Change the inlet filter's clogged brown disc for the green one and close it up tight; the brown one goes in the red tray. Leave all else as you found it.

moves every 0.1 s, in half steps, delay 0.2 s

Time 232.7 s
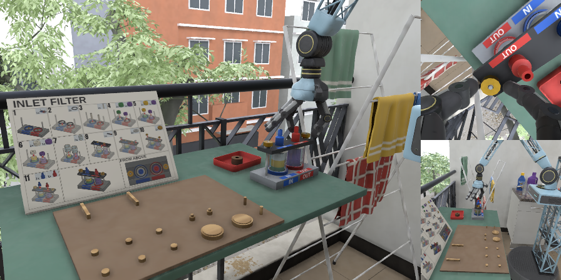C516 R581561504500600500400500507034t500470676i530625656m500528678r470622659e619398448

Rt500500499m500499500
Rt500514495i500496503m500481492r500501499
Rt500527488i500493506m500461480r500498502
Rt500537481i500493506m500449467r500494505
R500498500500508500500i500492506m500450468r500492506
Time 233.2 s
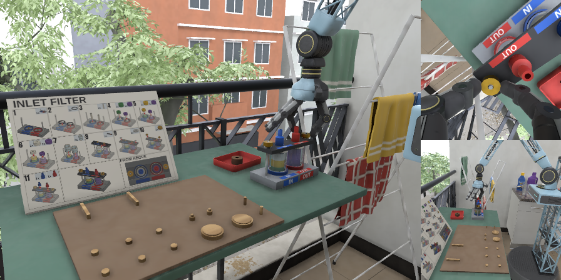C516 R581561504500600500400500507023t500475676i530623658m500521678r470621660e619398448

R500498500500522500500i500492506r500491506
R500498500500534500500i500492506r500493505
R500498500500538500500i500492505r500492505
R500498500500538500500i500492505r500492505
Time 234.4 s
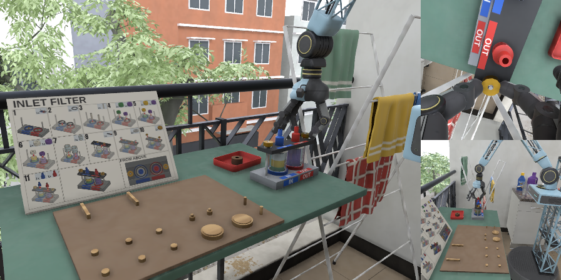C516 R581562504499600500424499565020t500477675i530597675m500521677r470599675e612397445

R500498500500514500500r500497501
R500498500500514500500
R500498500500516500500
R498498499499516498500
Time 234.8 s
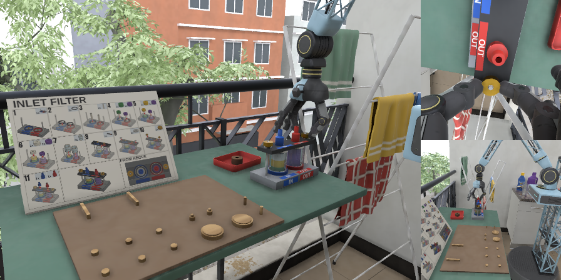C516 R581562504500600500431500572020t500477675i530595676m500521677r470596676e610397444

R498498499498516499500
R500498500500516500500
R500498500500516500500
R499498502501514498500
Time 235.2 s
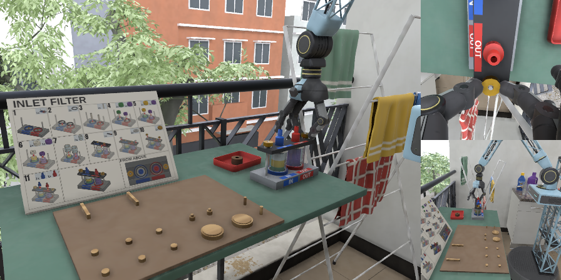C516 R581562504500600500439500579021t500477675i530595676m500521677r470595676e609397444

R499498502500516500500
R500498500500514500500
hold
hold
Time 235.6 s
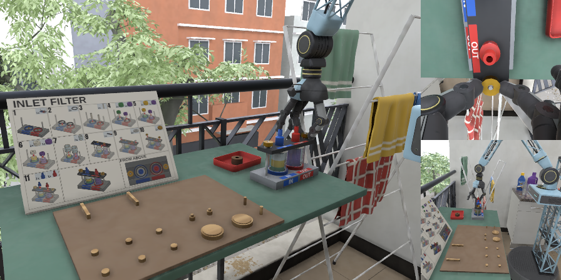C516 R581562504500600500446500584021t500477675i530595676m500521677r470595676e608397443

Rt500527488m500460479
Rt500509497m500485495
Rt500499500m500500501
Rm500501500
hold
Rt500500499m500500499
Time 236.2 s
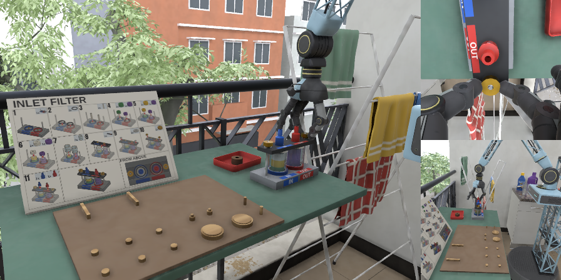C516 R581561504500600500447500585023t500475675i530595676m500521678r470595676e607397443

Rt500498499m500502499
Rt500495500i500510495m500505500r500510495
Rt500494500i500517491m500506500r500517491
Ri500517490m500504501r500517491
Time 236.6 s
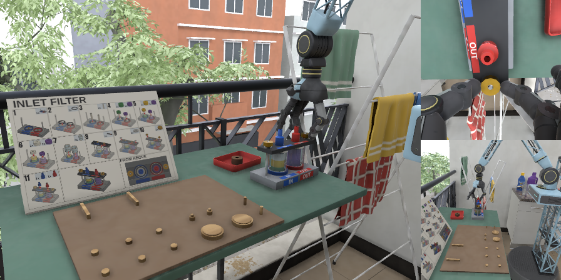C516 R581561504500600500448500586028t500473675i530595676m500524677r470595676e607397443

R500498500500494500500t500498501i500516489r500516489
R500500500500464500500i500514489r500514490
R500500500500432500500i500511491r500511491
R502500501500414500500i500507494r500508494
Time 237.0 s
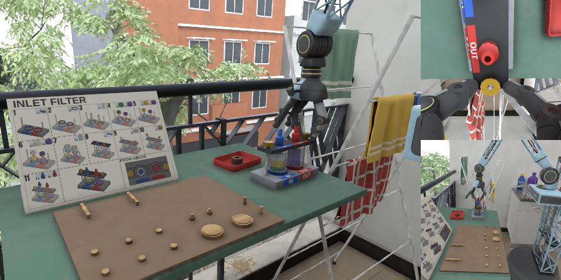C516 R581561504500600500445500584037t500468675i530615665m500529678r470614665e607397443

R500500500500410500500i500504497
R500500500500408500500
R500500500498414499500
R500500500498446501500
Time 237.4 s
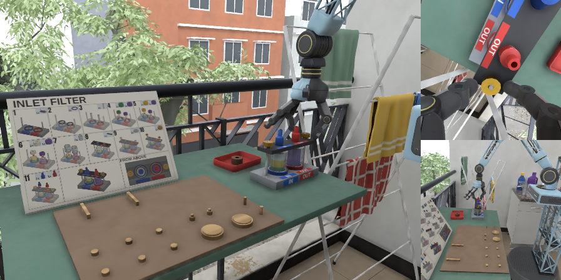C516 R581561504500600500411500546037t500469676i530624657m500529678r470624658e614397446

R500500500499480502500
hold
hold
Rt500502500m500498500
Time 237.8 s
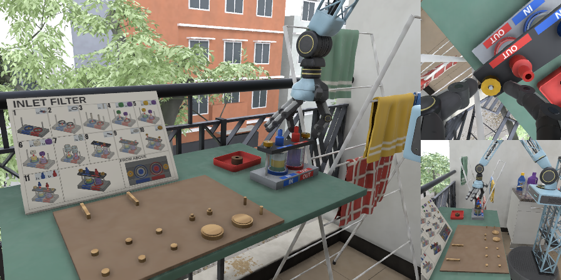C516 R581561504500600500400500506037t500469676i530625657m500529678r470625657e620398448

Rt500505500m500495500
Rt500509500m500491500
Rt500505500m500495500
Rt500505500m500495500
Rt500506498i500499501m500490497
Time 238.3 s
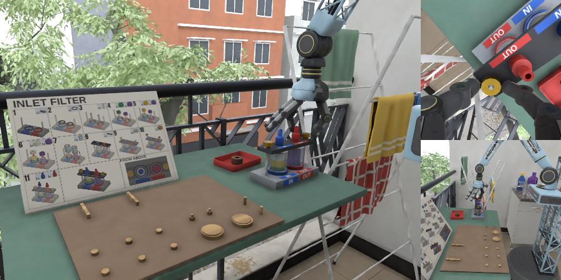C516 R581561504500600500400500507029t500472676i530625657m500525678r470625657e620398448

Rt500520492i500495504m500469486r500496503
Rt500532484i500493506m500453472r500493506
R500500500500502500500t500535482i500493506m500448467r500493506
R500498500500514500500t500535482i500492506r500492506
R500498500501528498500i500492506r500492506
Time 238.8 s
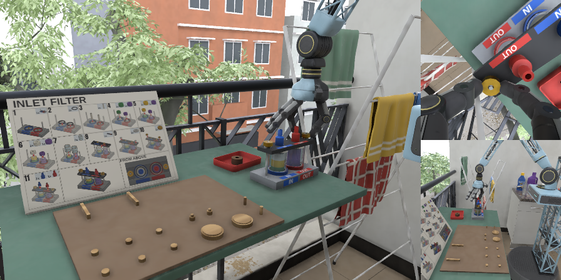C516 R581562504500600500400500507021t500477675i530620661m500521677r470620661e620398448

R500498500501538498500i500492506r500492506
R500498500500540500500i500492505r500492505
R500498500500540500500i500492505r500492505
R501498498500540500500i500493504r500493504
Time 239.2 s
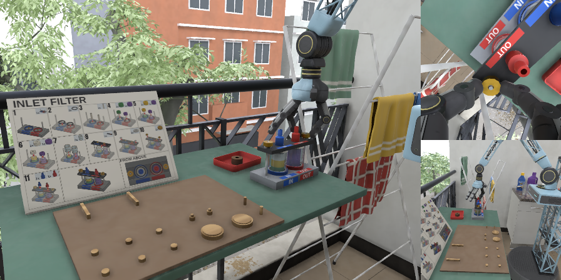C516 R581562504500600500403500526021t500477675i530611668m500521677r470611668e617398447

R501498498501532498500i500492504r500492504
R500498500500522500500
R500498500500516500500i500494503r500494503
R500500500500498500500i500494503r500494503
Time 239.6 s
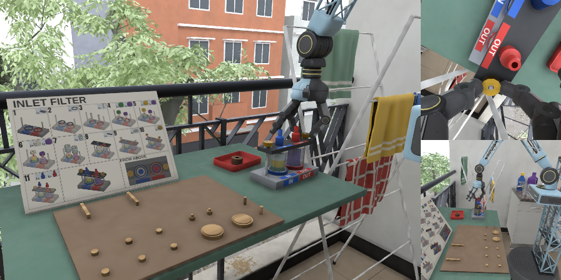C516 R581562504500600500411500546021t500477675i530603672m500521677r470603672e615397446

hold
hold
hold
hold
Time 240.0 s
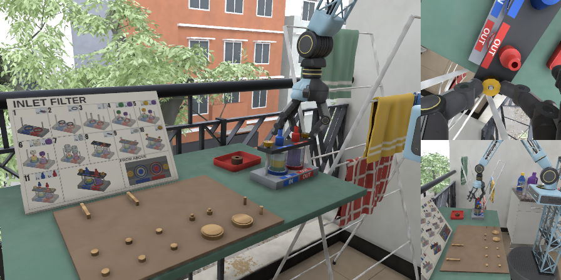C516 R581562504499600500411499546021t500477675i530596676m500521677r470596676e615397446

Rt500528487m500457476
Rt500511496m500482493
Rt500499500m500499500
Rm500501500
hold
Rt500500499
Rt500498500m500501500
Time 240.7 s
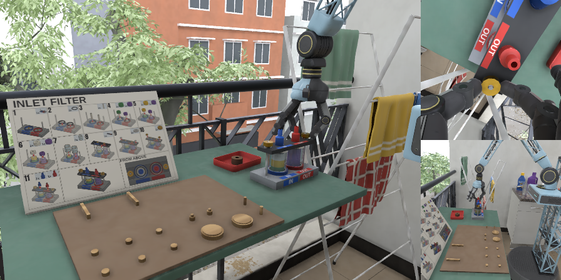C516 R581561504499600500411499546024t500475675i530595676m500523678r470595676e614397446

Rt500493500i500509496m500506500r500509496
Rt500490501i500517491m500509500r500517491
Ri500518489r500521487
Rt500496500i500514490m500504500r500518487
Ri500512491r500512491
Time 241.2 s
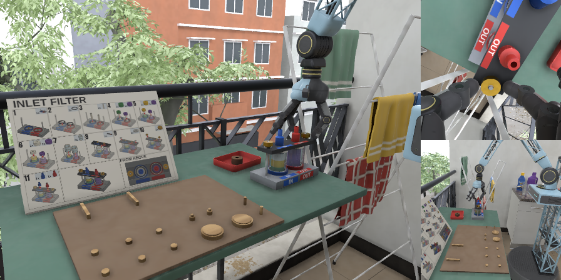C516 R581562504500600500412500547038t500468676i530606671m500530678r470606671e614397446

R500496500t500501500i500512491m500499500r500509493
R500476500r500506495
R500454500
R497436495i500501499
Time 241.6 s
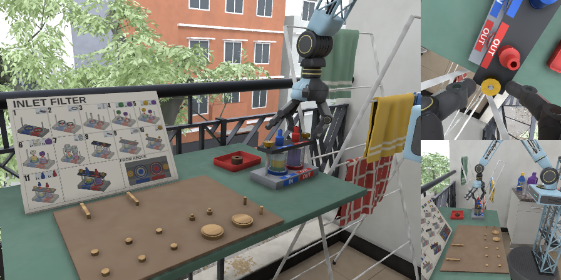C516 R581561504500600500412500547043t500466676i530622659m500532678r470623659e614397446

R490434491500498500500r500503498
R475450480500494500500i500501499
R455472468500488500500i500501499r500502498
R433490451498482499500
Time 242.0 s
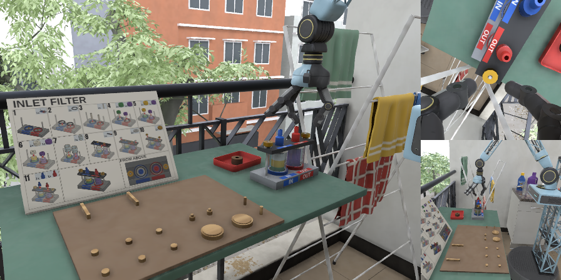C516 R580549503499600500411499546042t500467676i530624658m500531678r470623658e617391439

R417496437499478498500
R410498431501476498500
R408498431500476500500
R413500434500476500500
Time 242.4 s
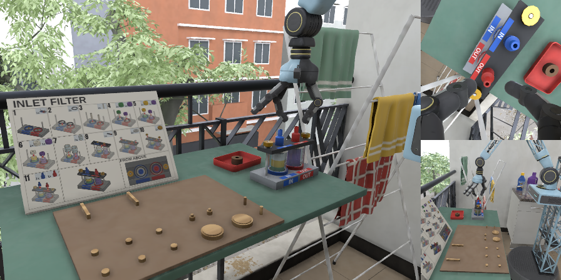C516 R566547492500600500406500534041t500467676i530625657m500531678r470625657e612389434

R422502441500478500500
R435512451500484500500
R455526463498488499500
R477536480
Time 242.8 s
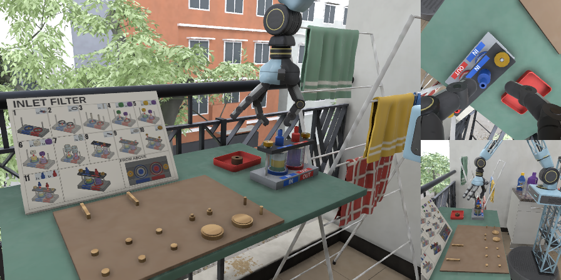C516 R549547479501600501402500519041t500467676i530625657m500531678r470625657e604388429

R490538493
R499524498499500502500
R500510500
hold
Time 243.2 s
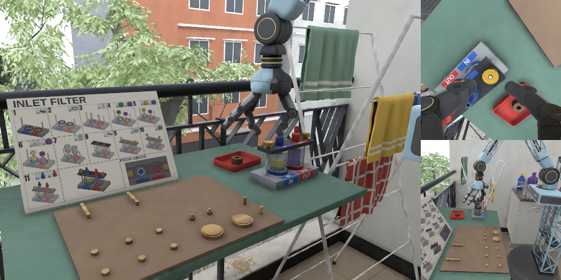C516 R544554476501600500401501515041t500467676i530625657m500531678r470625657e598392431

hold
R501516498
R504532495
R504538495500498500500
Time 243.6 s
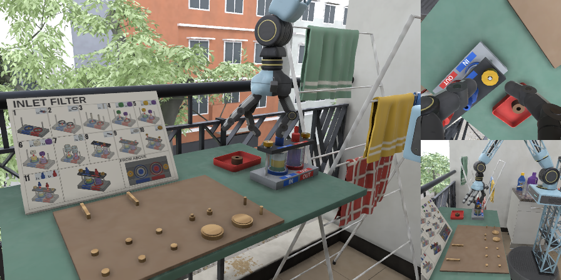C516 R544554476500600500401501515041t500467676i530625657m500531678r470625657e598392432

R501530498
R500516500
hold
hold
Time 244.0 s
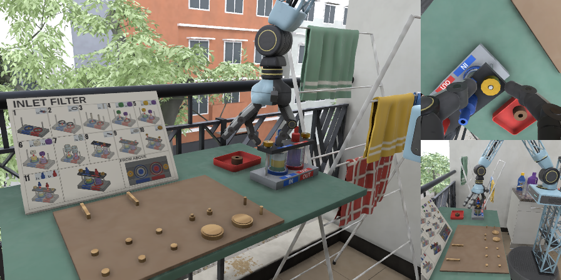C516 R545561475501600500401501514041t500467676i530625657m500531678r470625657e595395435

hold
R502500501t500503500m500497500
Rt500507500m500493500
Rt500510500m500490500
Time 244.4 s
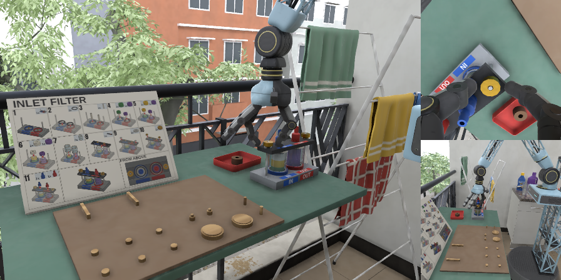C516 R545561475500600500401500514041t500467676i530625657m500531678r470625657e595396435

Rm500493500
Rt500509498i500497502m500486496r500497502
Rt500521491i500494505m500468485r500493506
Rt500533484i500493506m500451471r500493506
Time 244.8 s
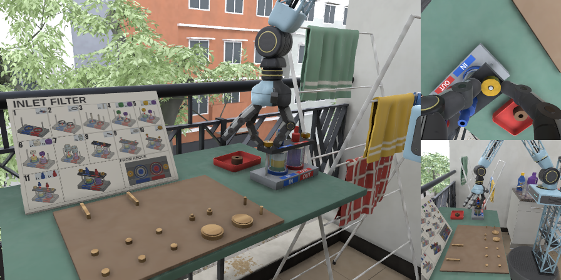C516 R545561475500600500401500514027t500474676i530625657m500524678r470625657e595396435

Rt500534482i500492506m500450468r500492506
R501498498502508501500t500535482i500492506m500449468r500492506
R501498498500524500500i500492506m500449469r500492506
R499498498500536500500i500492505r500492505
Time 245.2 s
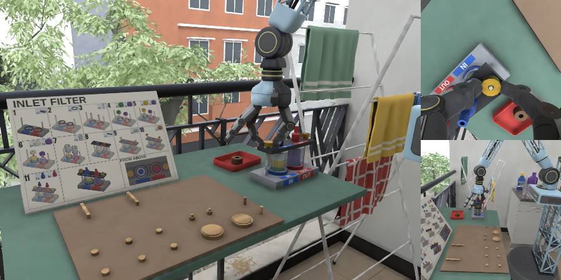C516 R545562475500600500401500514022t500476675i530618663m500522677r470617663e595396435

R499498498500540500500t500534483i500492505r500492505
R497498495500540500500i500492505r500492505
R497498495500540500500i500492505r500492505
R497498495500540500500i500492505r500492504
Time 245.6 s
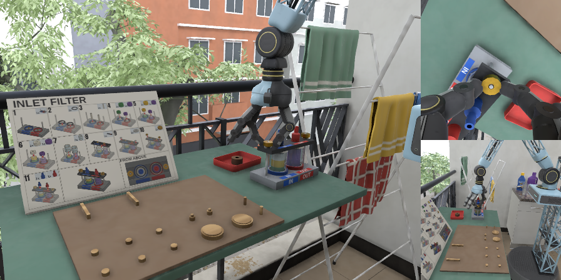C516 R545562476500600500407500538021t500477675i530607670m500521677r470606670e593395434

R497498495500540500500
R495498494500542500500
R497498497500542500500i500499500r500496501
R499498498500540500500
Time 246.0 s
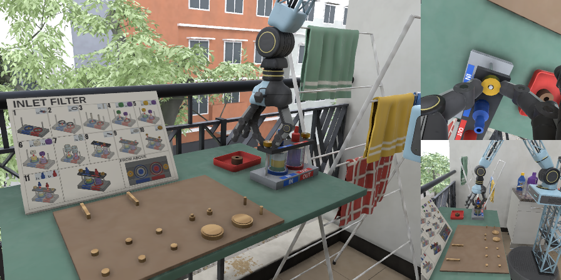C516 R545562475500600500421500561020t500477675i530599675m500520677r470598675e590395431

R498498499500540500500
R498498499501542498500i500498501
R496498499501542498500
R496498499500542500500
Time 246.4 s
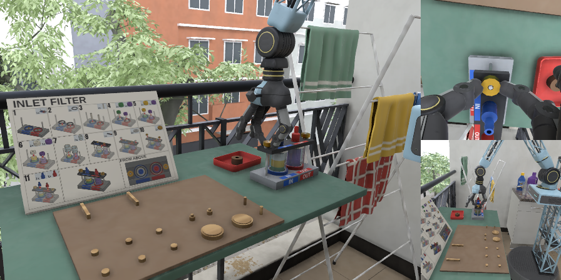C516 R545562475500600500440500580020t500477675i530598675m500520677r470594676e587395429

R498498499500542500500
R498498499500542500500
R496498499500542500500
R498498501500536500500
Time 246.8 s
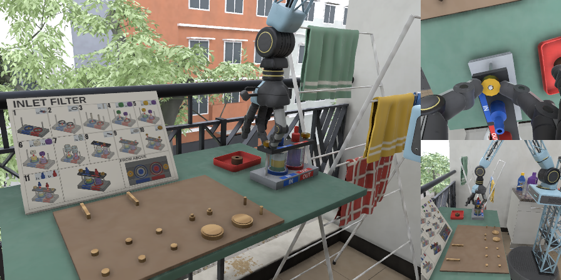C516 R545562475500600500465500594020t500477675i530596676m500520677r470594676e584395426

R498498501500526500500
R498498501500518500500
R498498501500516500500
R498498501500516500500
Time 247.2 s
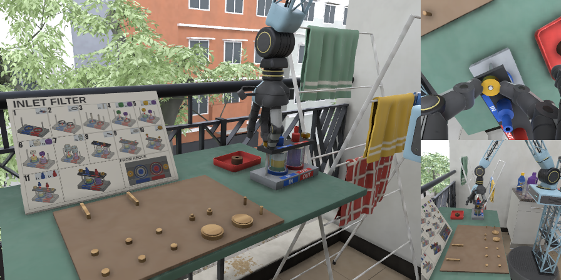C516 R545562475500600500485500599020t500477675i530596676m500520677r470594676e582395424

R498498501500516500500
R498498501500516500500
R498498501500516500500
R498498501502516501500
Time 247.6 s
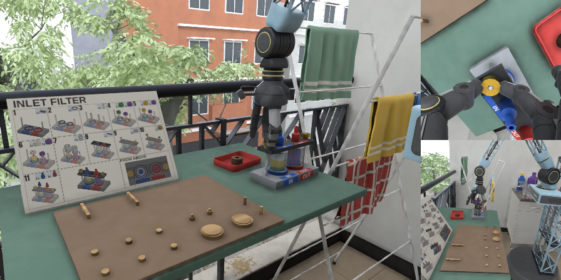C516 R545562475500600500495500600020t500477675i530596676m500520677r470594676e581395423

R498498501502514501500
R498496501500514500500
R498498501500516500500
R498498501500514500500
